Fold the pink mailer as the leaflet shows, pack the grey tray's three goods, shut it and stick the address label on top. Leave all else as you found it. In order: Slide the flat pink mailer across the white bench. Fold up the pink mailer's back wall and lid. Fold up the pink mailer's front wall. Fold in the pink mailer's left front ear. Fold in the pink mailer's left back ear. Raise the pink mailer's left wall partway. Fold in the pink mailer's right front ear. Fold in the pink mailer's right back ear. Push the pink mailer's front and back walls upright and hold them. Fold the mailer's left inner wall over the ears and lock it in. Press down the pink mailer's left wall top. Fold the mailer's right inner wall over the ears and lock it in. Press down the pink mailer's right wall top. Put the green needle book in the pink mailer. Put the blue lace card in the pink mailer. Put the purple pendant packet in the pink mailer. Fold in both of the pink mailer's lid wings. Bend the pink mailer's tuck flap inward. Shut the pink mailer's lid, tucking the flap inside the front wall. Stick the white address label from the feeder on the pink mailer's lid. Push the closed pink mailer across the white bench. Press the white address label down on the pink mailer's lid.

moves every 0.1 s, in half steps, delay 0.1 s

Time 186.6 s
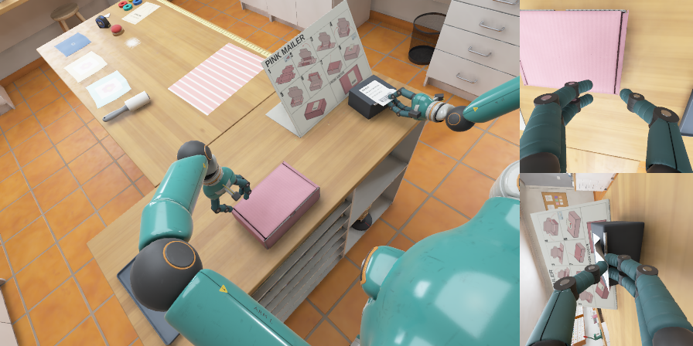C556 R578695439446531579518595475000t500494646i512506647m488507647e649618370 L452681346515599505428515432038t500528646i512473647m488473647e451598273

hold
Rt500513494
hold
Lt500499500i500501500m500501500
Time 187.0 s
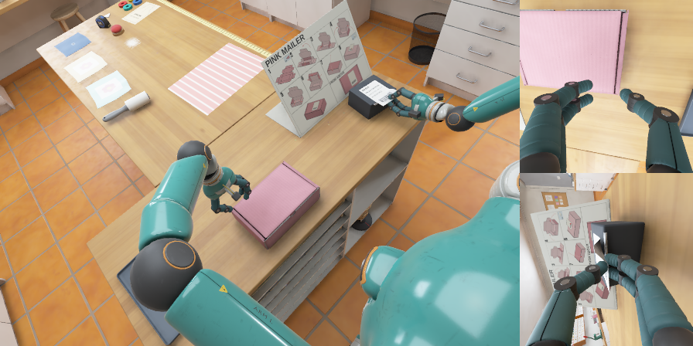C556 R578695439446531579518595475000t500494645i512505646m488507646e649618370 L452681346515599505428515432038t500528646i512473647m488473647e451598273

R500496498 Lt500495500i500505500m500505500
R500492498
R500482498 Lt500495500i500505500m500505500
R502472498 Lt500498500i500502500m500501500
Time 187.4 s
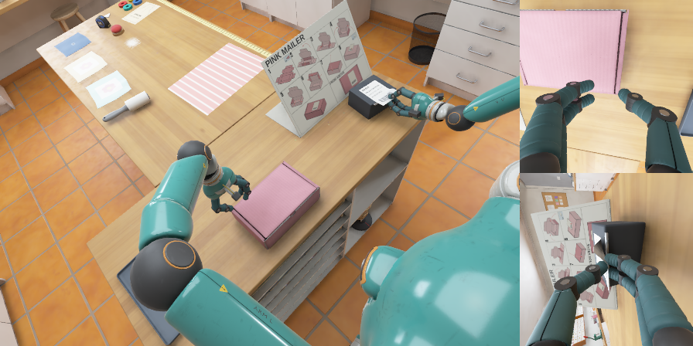C556 R578695440446531579518595475000t500495645i512506646m488507646e650618370 L452681346515599505428515432032t500525646i512476647m488476647e451598273

R502456498e525492470 Lt500493498i500505499m500505499
R500438500e530484461 Lt500497500i500503500m500503500
R500428500e534484455 Lt500493498i500505498m500506498
R498422500 L500500500t500501501i500499500m500500501
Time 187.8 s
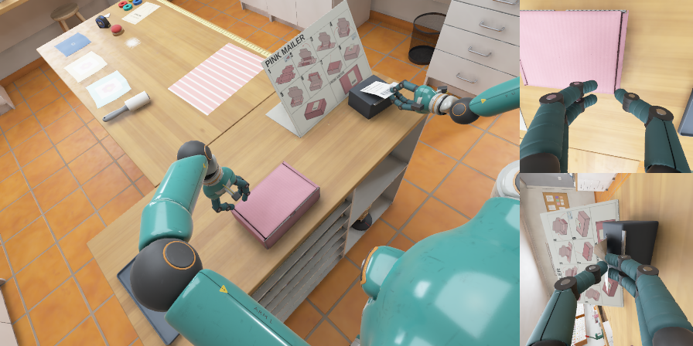C556 R578686439447531579518595474000t500495645i512506646m488507646e655616363 L452681346515599505428515432022t500519645i512480646m488480646e451598273

R483428490500498500500 Li500500501m500500501
R463448467496496498500 Li500499501m500499501
R443468449496494496500
R430488436493494495500
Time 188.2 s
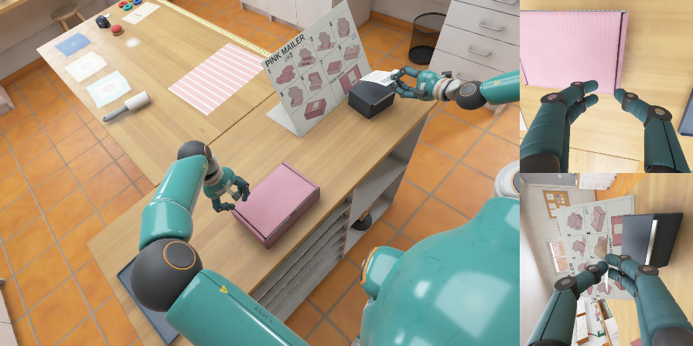C556 R575671436446533577519595473000t500495645i512506646m488507646e660613356 L452681346515599505428515432022t500520645i512481647m488481647e451598273

R423500429493494495500
R423504429493494495500
R432504438491490495500
R447502453488486497500
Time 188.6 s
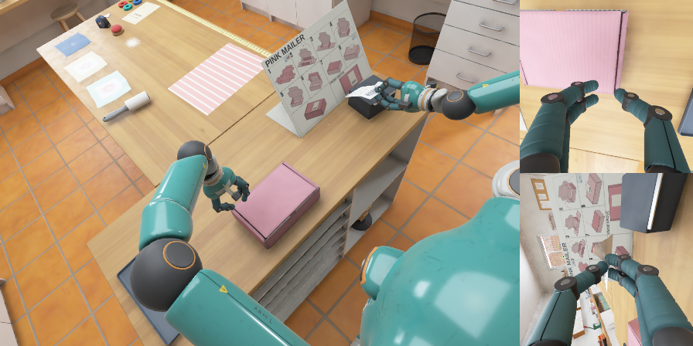C556 R559670421444538573524592470000t500495645i512506646m488507646e656612361 L452681346515599505428515432022t500520646i512481647m488481647e451598273

R460500464486482497500
R463500465486482497500
R452502458483484494500
R434502444479484488500
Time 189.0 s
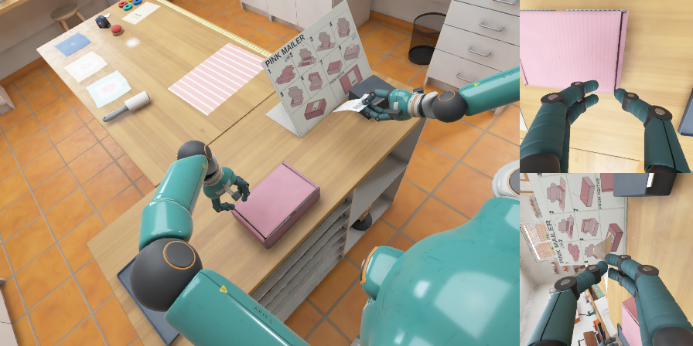C556 R549671412437546562530588464000t500495645i512506646m488507646e653613364 L452681346515599505428515432022t500520646i512481647m488481647e451598273

R424502435478492482500
R421504429484502479500e407512575
R421506429492510479500e375508582
R421504433500516480500e349502578
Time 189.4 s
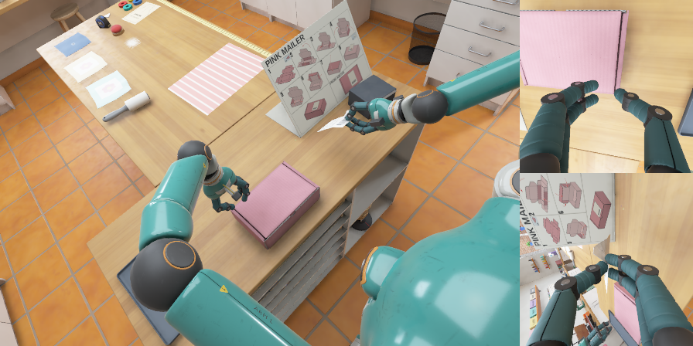C556 R534672398440562551542579454000t500495645i512506646m488507646e640615376 L452681346515599505428514432022t500520646i512481647m488481647e451598273

R423504433504516484500e329502560
R423500433509516491500
R426504435512510501500t500510495i500491496m500493498
R428506434513500511500t500509496i500492497m500495498
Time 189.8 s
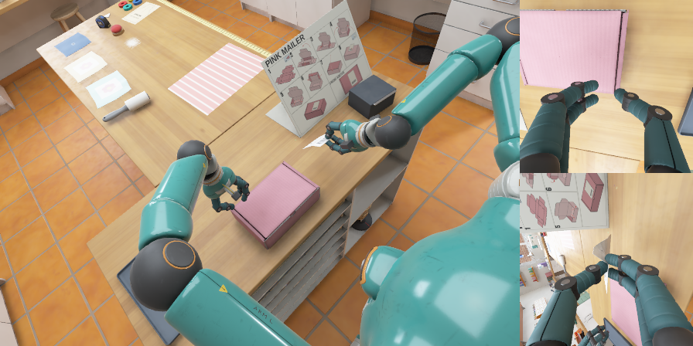C556 R518673383454567558545574451000t500495645i512506646m488507646e606616389 L452681346515599505428514432022t500520646i512481647m488481647e451598273

R430506436512492517500e389516494
R430506436508488517500e400512487
R428504436503490512500e404514481
R426506435e399516473
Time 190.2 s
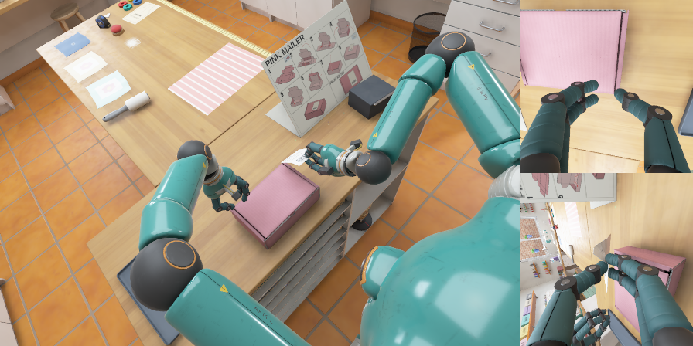C556 R502673370445557562539582459000t500495645i512506647m488507646e580619389 L452681346515599505428515432022t500520646i512481647m488481647e451598273

R426502437498498500500e400508463
R426504437
R445504453498500498500
R476500478
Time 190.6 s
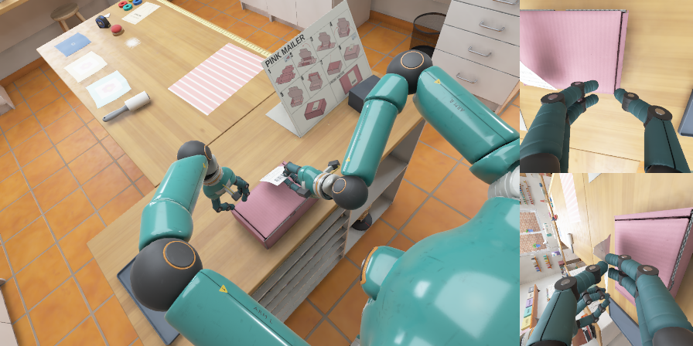C556 R486675356443557560539582459000t500495645i512506647m488507646e559622381 L452682346515599505428515432022t500520646i512481647m488481647e451599273

hold
hold
R500502500
R500512500
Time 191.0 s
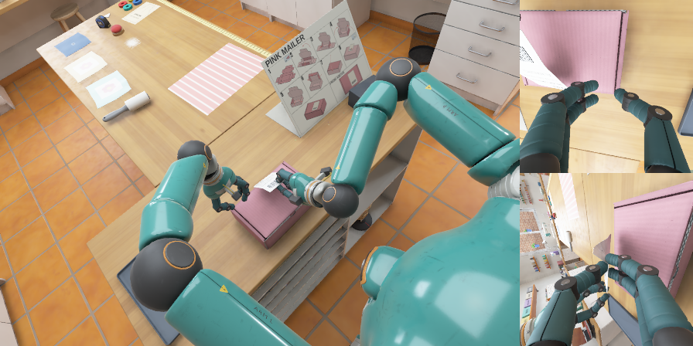C556 R483675353444557560539582458000t500495645i512506647m488507646e555622379 L452681346515599505428515432022t500520646i512481647m488481647e451598273

R500522500
R504524498
R505522493 L504500504
R509522489498500498500 L526504518498500504500
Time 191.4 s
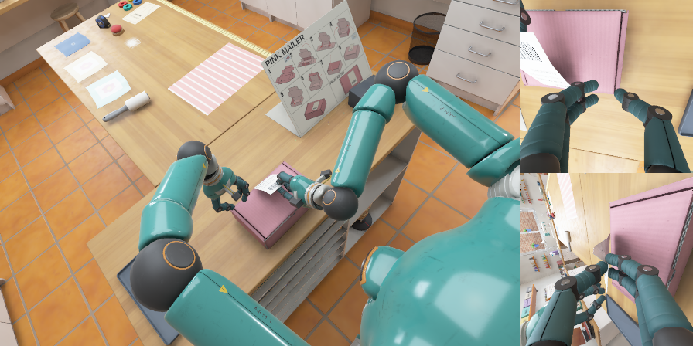C556 R483678353444557560539582458000t500495645i512506647m488507646e554625379 L452681346515599505428515432022t500520646i512481647m488481647e451598273

R513526487498500496500 L549508534497500508500
R515530489495500494500 L562508542495498509500
R513532489493500495500 L562510542495498509500
R509530489489500491500 L558510541495498509500
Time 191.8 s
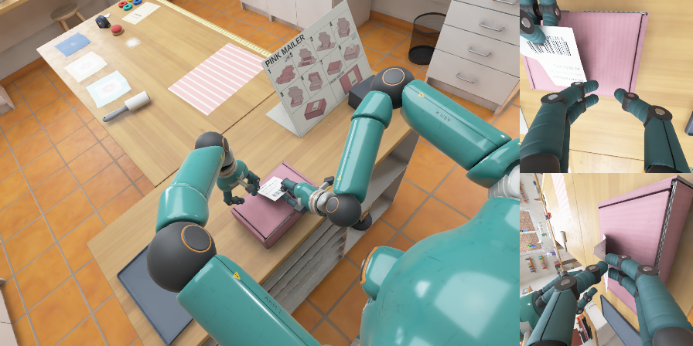C556 R486684350445560558541580457000t500495645i512506647m488507646e553628379 L461683351511599503428510431022t500520646i512481647m488481647e457598280

R507528491487500487500 L556512539495498509500
R504524496489500489500 L552514535497498508500
R502520498489500491500 L543520530497500506500e544514540
R502510498 L526528520498500504500
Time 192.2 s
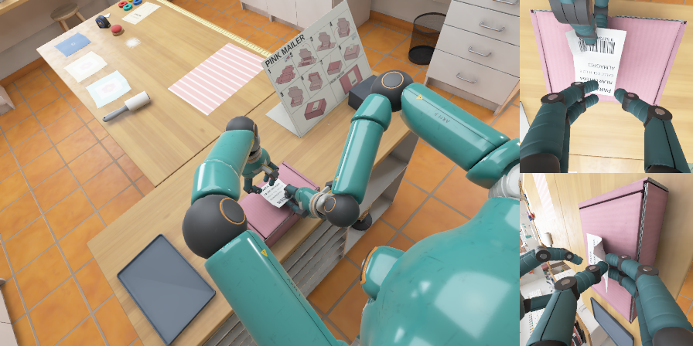C556 R487690348450568554546573450000t500495645i512506647m488507646e553631379 L472686359505600499429502430022t500520646i512481647m488481647e467600291

L511534509
L502528502
L500518500
L500514498
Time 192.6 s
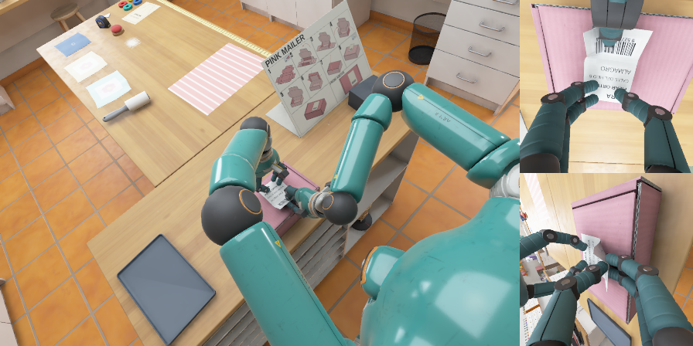C556 R487691348451571551548571448000t500495645i512506647m488507646e554631380 L476691362503600498429500430022t500520646i512481647m488481647e471604295

L500512498
L500506500
hold
Lm500499500
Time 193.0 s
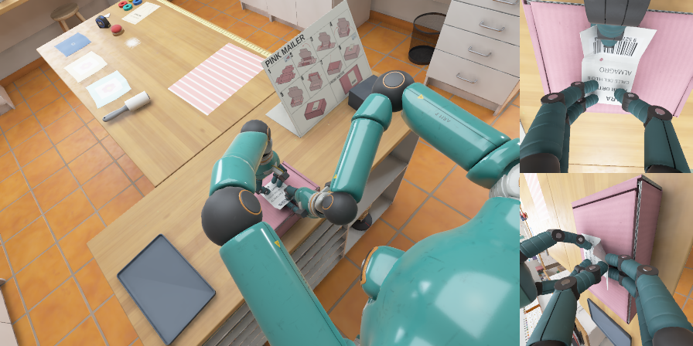C556 R487691348451571551548571448000t500495645i512506647m488507646e554631380 L476693362503600498429501430022t500520645i512481647m488481647e471604295

hold
L500504500
L500508500
L500512500
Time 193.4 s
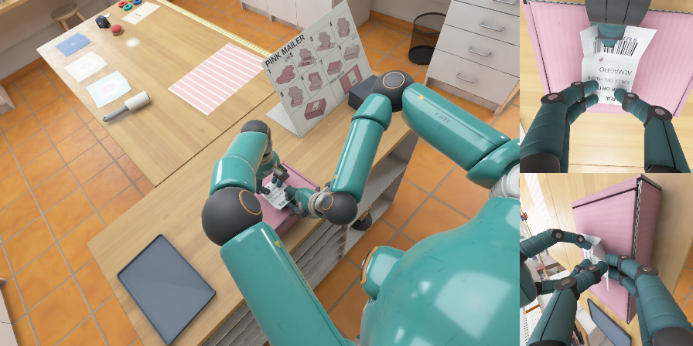C556 R487691348451571551548571448000t500495645i512506647m488507646e554631380 L476693362503600498429501430022t500520645i512481646m488481646e471604295

hold
Rt500510495i500490495m500492497 L500512500
Rt500511494
Rt500512494i500489495m500490496
